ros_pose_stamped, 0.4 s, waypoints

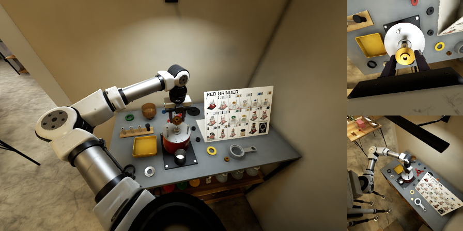R 672 16 207, -1 -1 -100, 24 -97 0, 48. Base. Head 4 44. Camera 252 6 632, 72 5 -69, 6 -100 0
pose: {position: {x: 0.6717, y: 0.0159, z: 0.2065}, orientation: {x: 0.993, y: 0.121, z: -0.003, w: 0.002}}
gripper: {position: 0.0481}
base: {forward: 0.0000, left: 0.0000, turn_left: 0.000}
head: {pan: 0.065, tilt: 0.761}

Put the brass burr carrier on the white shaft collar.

pose: {position: {x: 0.6714, y: 0.0171, z: 0.1936}, orientation: {x: 0.993, y: 0.122, z: -0.003, w: 0.001}}
gripper: {position: 0.0378}
base: {forward: 0.0001, left: 0.0000, turn_left: 0.001}
